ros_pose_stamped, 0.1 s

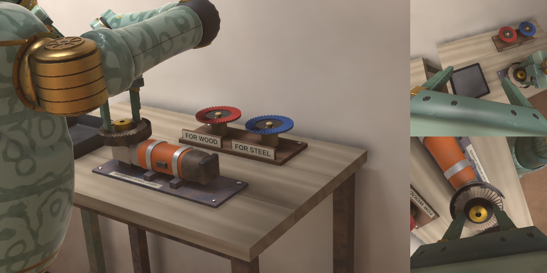R 445 35 121, 0 0 -100, -95 30 0, 64. L 492 242 268, 54 -29 -79, -54 -84 -6, 110. Base. Camera -576 -980 645, 74 56 -38, 58 -81 -7
right_pose: {position: {x: 0.4454, y: 0.0355, z: 0.1205}, orientation: {x: 0.590, y: -0.808, z: 0.000, w: 0.001}}
right_gripper: {position: 0.0641}
left_pose: {position: {x: 0.4921, y: 0.2417, z: 0.2682}, orientation: {x: 0.906, y: -0.275, z: 0.315, w: 0.062}}
left_gripper: {position: 0.1100}
base: {forward: 0.0000, left: 0.0000, turn_left: 0.000}

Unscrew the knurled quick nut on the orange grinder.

right_pose: {position: {x: 0.4460, y: 0.0356, z: 0.1210}, orientation: {x: 0.365, y: -0.931, z: 0.000, w: 0.001}}
left_pose: {position: {x: 0.4922, y: 0.2415, z: 0.2683}, orientation: {x: 0.907, y: -0.274, z: 0.315, w: 0.063}}
base: {forward: -0.0001, left: 0.0001, turn_left: 0.000}
